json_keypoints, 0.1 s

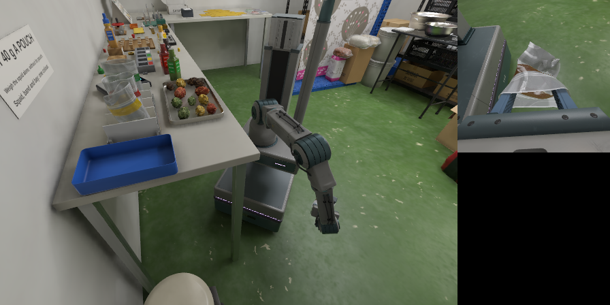R 196 382 342, -82 0 -57, -1 100 1, 63. Base. Camera 938 191 1236, -69 -30 -66, -40 92 0
{"arm": {"points": [294.0, 382.4, 410.8, 196.0, 340.7, 341.7, 195.4, 423.4, 342.2]}, "base": [0.0, 0.0, 0.000]}

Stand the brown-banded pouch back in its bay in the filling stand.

{"arm": {"points": [294.0, 382.5, 427.6, 196.0, 340.3, 358.6, 195.4, 424.0, 359.0]}}
